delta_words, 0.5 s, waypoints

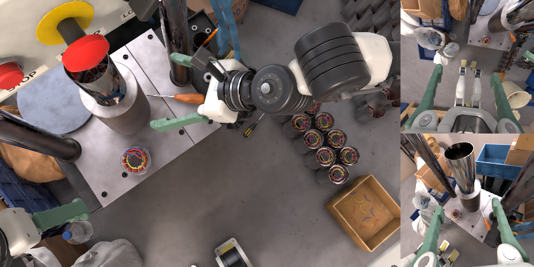R -59 713 203, -73 66 18, 26 3 97, 124. L -234 579 -55, 0 100 0, 82 0 57, 124. Camera 1060, 0 99 17, 100 0 0

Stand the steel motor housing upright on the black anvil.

R right 1 down 1 away 1 L right 0
